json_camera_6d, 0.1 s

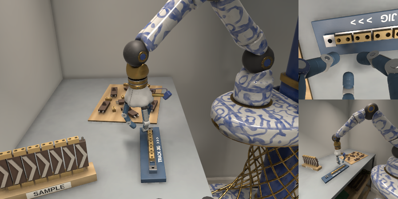R -29 84 896, 4 86 51, -58 43 -69, 30, tips 0 -23 147, 20 11 147, -20 12 147. Base. Camera 1375, -1 -90 -43
{"arm": {"position": [-0.029, 0.084, 0.896], "rotation": [0.814, 0.269, -0.515, -0.580, 0.432, -0.691], "gripper": 0.030, "thumb": [0.000, -0.023, 0.147], "index": [0.020, 0.011, 0.147], "middle": [-0.020, 0.012, 0.147]}, "base": [0.000, 0.000, 0.000]}

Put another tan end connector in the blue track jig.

{"arm": {"position": [-0.045, 0.055, 0.947], "rotation": [0.898, 0.233, -0.373, -0.440, 0.505, -0.743], "gripper": 0.030, "thumb": [0.000, -0.022, 0.146], "index": [0.020, 0.011, 0.147], "middle": [-0.020, 0.011, 0.147]}, "base": [0.000, 0.000, 0.000]}
